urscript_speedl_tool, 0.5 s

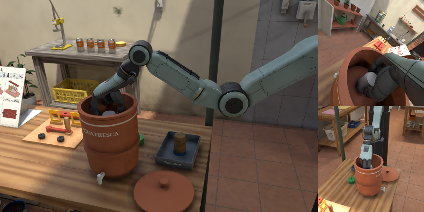R -185 456 824, 0 100 0, -99 0 13, 43, tips 19 24 149, 31 86 150, 8 86 150, -13 52 68. Camera 681, -1 45 89, 100 1 0

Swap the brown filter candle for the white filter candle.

speedl(in_tool([0.000, 0.002, 0.000, -0.01, 0.01, 0.56]), a=5)
rq_move(193)
set_thumb([0.001, 0.008, -0.004])
set_index([0.000, -0.002, 0.000])
set_middle([0.001, -0.002, 0.000])
set_ring([0.000, 0.000, 0.000])
